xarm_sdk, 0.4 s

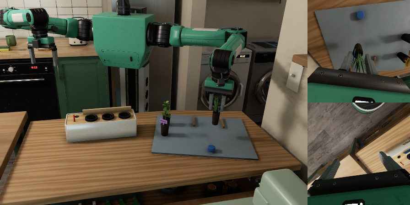R 525 -225 271, 0 0 -100, 0 100 0, 110. L 534 590 153, 0 0 -100, -10 -100 0, 35. Base. Camera 1609 607 643, -88 -24 -41, -27 96 2
right.set_servo_cartesian([524.6, -225.1, 270.5, -180.0, -0.1, 180.0])
right.set_gripper_position(850)
left.set_servo_cartesian([534.3, 590.3, 153.4, 179.9, -0.3, -5.5])
left.set_gripper_position(270)
base.move(0.0, 0.0, 0.0)

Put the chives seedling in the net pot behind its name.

right.set_servo_cartesian([524.9, -225.1, 270.8, -180.0, -0.1, 180.0])
left.set_servo_cartesian([547.8, 538.3, 208.6, 180.1, 0.0, 11.5])
left.set_gripper_position(261)
base.move(0.0, -0.1, 0.0)
